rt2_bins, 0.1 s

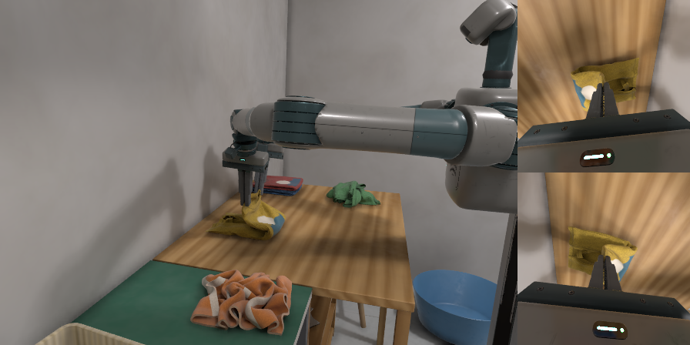R 700 -77 873, 6 22 -97, -99 -8 -8, 4. L 704 47 876, 6 -21 -98, 100 -1 6, 4. Base. Camera 334 1135 1254, 28 -93 -24, -96 -29 1

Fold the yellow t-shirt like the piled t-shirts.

0 137 128 124 128 128 126 255 137 128 124 128 129 130 255 128 128 128
